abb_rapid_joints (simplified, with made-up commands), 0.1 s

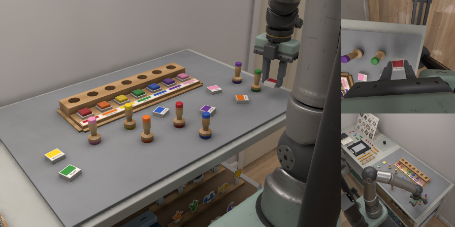R joints 18 1 -25 125 1 54 38, 304 -244 928, 0 0 -100, -99 -15 0, 32. Torso joints 401. Camera -229 556 1371, 67 -54 -51, -64 -77 -1
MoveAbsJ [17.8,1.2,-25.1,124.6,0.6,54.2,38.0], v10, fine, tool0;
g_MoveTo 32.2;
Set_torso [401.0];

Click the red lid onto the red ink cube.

MoveAbsJ [13.5,-1.3,-21.0,125.1,-0.6,56.1,39.6], v300, fine, tool0;
g_MoveTo 21.9;
